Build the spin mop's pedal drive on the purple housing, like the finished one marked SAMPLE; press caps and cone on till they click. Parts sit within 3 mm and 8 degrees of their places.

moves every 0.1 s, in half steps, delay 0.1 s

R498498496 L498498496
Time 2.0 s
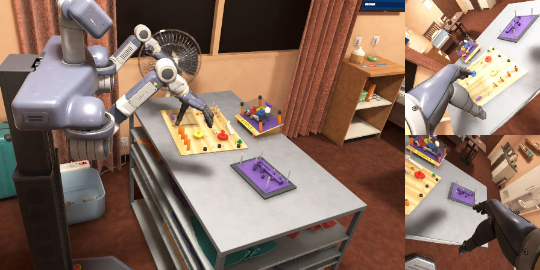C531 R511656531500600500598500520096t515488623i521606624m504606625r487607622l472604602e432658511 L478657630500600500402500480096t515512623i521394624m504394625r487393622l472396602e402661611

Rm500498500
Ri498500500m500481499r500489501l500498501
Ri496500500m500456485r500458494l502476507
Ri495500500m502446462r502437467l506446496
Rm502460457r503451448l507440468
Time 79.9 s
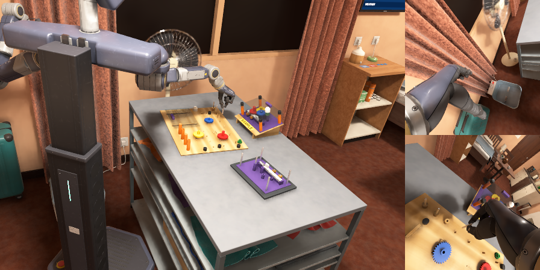C531 R557703661500600501591500542000t515538624i516554626m506544566r490541560l478541554e465650614 L321650664500600500472500404096t515512623i521394624m504394625r487393622l472396602e303654587

R535496400498504501500e497502500
R535494400500504500500e504504499
R535496400500504500500e510508497
R535494400500504500500e519506499
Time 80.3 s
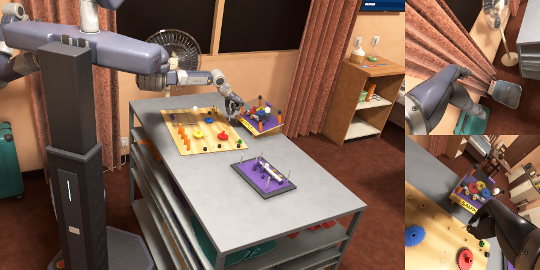C531 R564702643500600501592500540000t515538624i516554626m506544566r490541560l478541554e465651614 L321650664500600500472500404096t515512623i521394624m504394625r487393622l472396602e303654587

R535494400500504500500e523506498
R535496400498504501500e530508498
R535496400498504501500e535508497
R535496400500504500500e541508495
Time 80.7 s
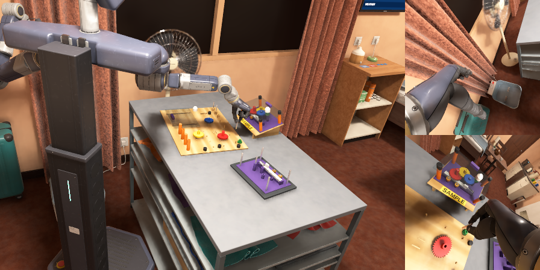C531 R571701621500600500593500537000t515538624i516554626m506544566r490541560l478541554e472652614 L321650664500600500472500404096t515512623i521394624m504394625r487393622l472396602e303654587

R535494400500504500500e547508493
R535494400500504500500e553508491
R534494401500504500500e556506489
R534496401500504500500e561504485
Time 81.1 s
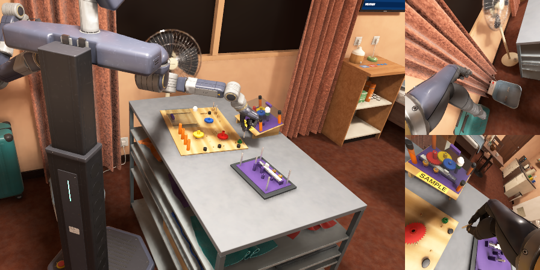C531 R579700600500600500594500534000t515538624i516554626m506544566r490541560l478541554e483654612 L321650664500600500472500404096t515512623i521394624m504394625r487393622l472396602e303654587

R535496400500504500500e566504481
R535494400500504500500e569502476
R534494401500504500500e571500472
R534494401500504500500
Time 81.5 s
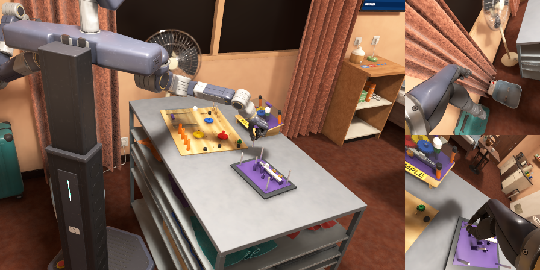C531 R586699579500600500595500532000t515538624i516554626m506544566r490541560l478541554e498654607 L321650664500600500472500404096t515512623i521394624m504394625r487393622l472396602e303654587

R533496404500504500500
R531504408500504500500
R528516417500504500500e555502460
R517530445e531506472
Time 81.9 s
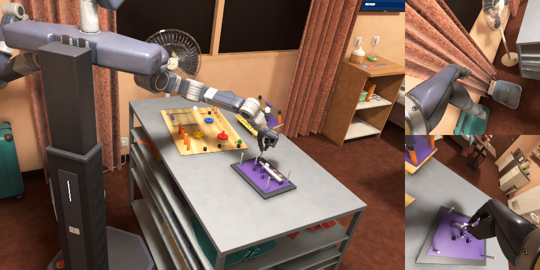C531 R593700559500600500596500529000t515538624i516554626m506544566r490541560l478541554e512655598 L321650663500600500472500404096t515512623i521394624m504394625r487393622l472396602e303654587

R508536477
R501524494
R499508498
hold
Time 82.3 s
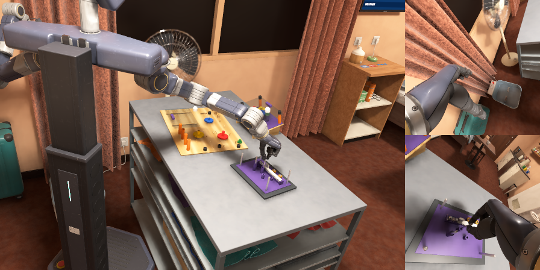C531 R594705556500600500596500529000t515538624i516554626m506544566r490541560l478541554e513657595 L321650664500600500472500404096t515512623i521394624m504394625r487393622l472396602e303654587

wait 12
R499500498
hold
hold
R499502498
R498504497
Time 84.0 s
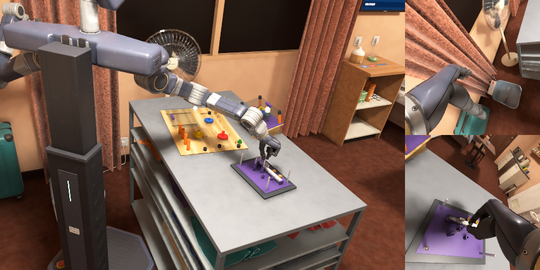C531 R594705556500600500596500529000t515538624i516554626m506544566r490541560l478541554e513657595 L321650664500600500472500404096t515512623i521394624m504394625r487393622l472396602e303654587

R499508498
R500510497
hold
hold
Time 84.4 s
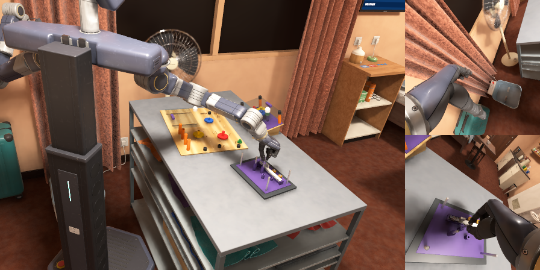C531 R594707556500600500596500529000t515538624i516554626m506544566r490541560l478541554e513658595 L321650664500600500472500404096t515512623i521394624m504394625r487393622l472396602e303654587

hold
hold
hold
R499514498
R496526498
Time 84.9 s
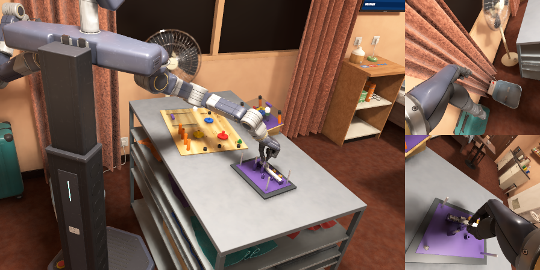C531 R594708556500600500596500529000t515538624i516554626m506544566r490541560l478541554e512658595 L321650664500600500472500404096t515512623i521394624m504394625r487393622l472396602e303654587

R496530498
R499526498
R500516497
hold
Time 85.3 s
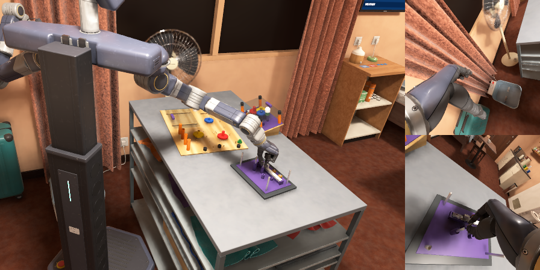C531 R593714556500600500596500529000t515538624i516554626m506544566r490541560l478541554e511661594 L321650664500600500472500404096t515512623i521394624m504394625r487393622l472396602e303654587

hold
hold
Rt500503499i500497499
Rt500501500i500499500
Rt500499500i500502500
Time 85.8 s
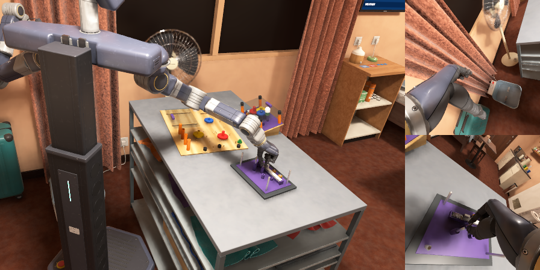C531 R593714556500600500596500529000t515537624i516555626m506544566r490541560l478541554e511661594 L321650664500600500472500404096t515512623i521394624m504394625r487393622l472396602e303654587

Rt500497500i500503500
Rt500496500i499504500
hold
Rt500499500i499503500m500500502r500500502l500500502
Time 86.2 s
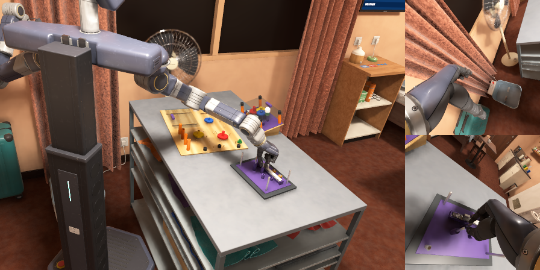C531 R593714556500600500596500529003t514533625i516559626m506544566r490541560l478541554e511661594 L321650664500600500472500404096t515512623i521394624m504394625r487393622l472396602e303654587

Rr500498503
Rm500500502r500498503
Rm500500502r500499503l500500502
Rm500500502
Rm500500502r500500502l500500502
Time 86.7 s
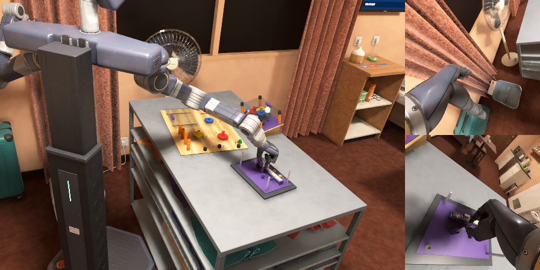C531 R593714556500600500596500529004t515534625i515561626m506544571r490539565l478541558e511661594 L321650664500600500472500404096t515512623i521394624m504394625r487393622l472396602e303654587

Rm500500502r500500502
Rm500500502
Rm500500502r500501501l501498502
R498482501t501497500i500503500m500500502e503486508
R498450504l501499501
R491438524500494500500t500497500m500500501
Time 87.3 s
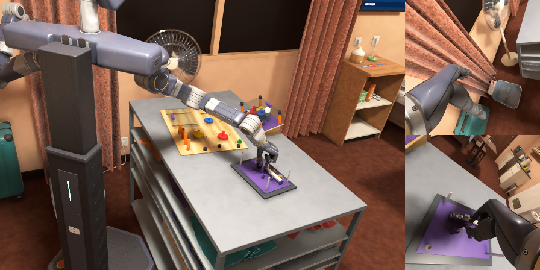C531 R593711556500600500596500529006t515532625i515562626m507544573r490540566l479539560e512658595 L321650664500600500472500404096t515512623i521394624m504394625r487393622l472396602e303654587

R479454560500484500500
R469476590500478500500e456492538
R465490600501476502500e446496537
R465496600501476502500e444500531
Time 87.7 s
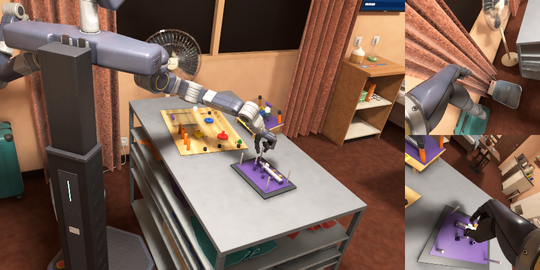C531 R588702571500600500592500540008t515530625i515563626m507544574r490540566l479539560e503657603 L321650664500600500472500404096t515512623i521394624m504394625r487393622l472396602e303654587

R466500599500476500500e443500527
R466500599500478500500e443500524
R465500600501478502500e445498523
R465498600501480502500e448496521
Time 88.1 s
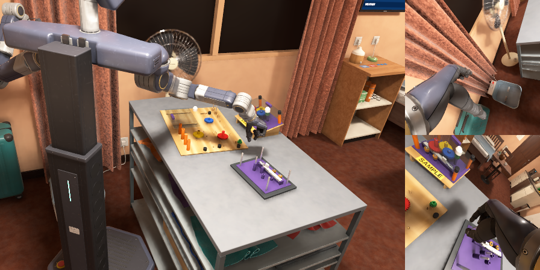C531 R581702593500600500583500555008t515530625i515563626m507544574r490540566l479539560e491657608 L321650664500600500472500404096t515512623i521394624m504394625r487393622l472396602e303654587

R465498600500482500500e450494517
R465498600502482499500e453492514
R466498602502482499500
R467498601500484500500
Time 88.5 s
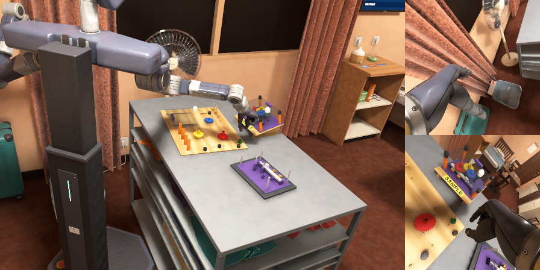C531 R573702616500600500575500567008t515530625i515563626m507544574r490540566l479539560e480655611 L321650664500600500472500404096t515512623i521394624m504394625r487393622l472396602e303654587

R466498599501486502500
R466500599501486502500e472488509
R465498600500486500500e474484509
R465498600502488499500e479486508
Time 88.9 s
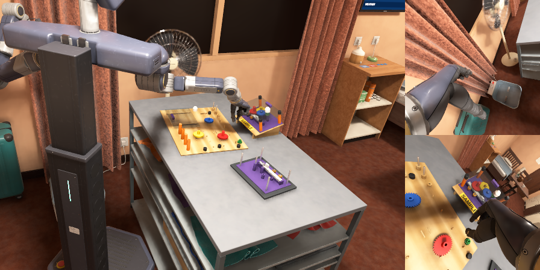C531 R565702638499600500567500574008t515530625i515563626m507544574r490540566l479539560e474653613 L321650664500600500472500404096t515512623i521394624m504394625r487393622l472396602e303654587

R466498599502490499500e485488506
R467498601500490500500e492486506
R467498601500490500500e498484507
R466498599502492499500e505486506
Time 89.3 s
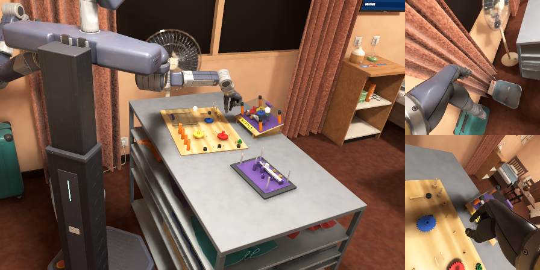C531 R557702664500600499560501580008t515530625i515563626m507544574r490540566l479539560e472650615 L321650664500600500472500404096t515512623i521394624m504394625r487393622l472396602e303654587

R466498599502494499500e509484506
R467500596501494502500
R467502594503494500500
R474514573
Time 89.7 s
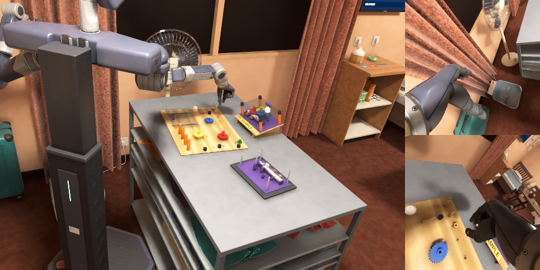C531 R550701683499600499556501583008t515530625i515563626m507544574r490540566l479539560e476646616 L321650664500600500472500404096t515512623i521394624m504394625r487393622l472396602e303654587

R485528543
R496528518
R501516502
hold
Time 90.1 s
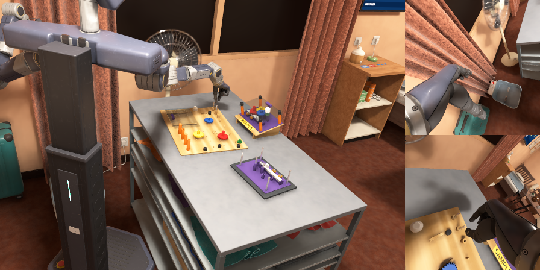C531 R547707692500600500556500583008t515530625i515563626m507544574r490540566l479539560e480647615 L321650664500600500472500404096t515512623i521394624m504394625r487393622l472396602e303654587

hold
hold
hold
hold
hold
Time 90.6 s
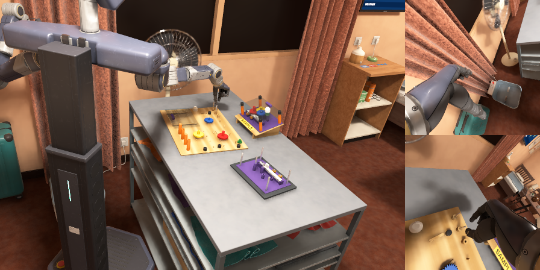C531 R547707692500600500556500583008t515530625i515563626m507544574r490540566l479539560e479647615 L321650664500600500472500404096t515512623i521394624m504394625r487393622l472396602e303654587

R500498497
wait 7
R502498496
hold
hold
hold
R502522496
R502546496
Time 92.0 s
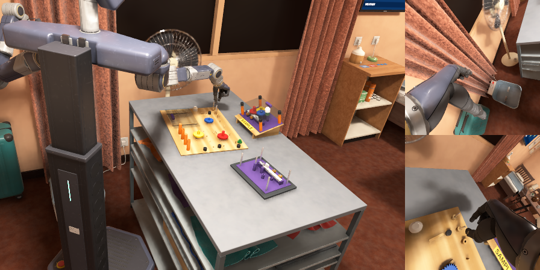C531 R547708692500600500556500583008t515530625i515563626m507544574r490540566l479539560e480648615 L321650664500600500472500404096t515512623i521394624m504394625r487393622l472396602e303654587

R502548496
R500532497500500500500
R500516497
R500504497
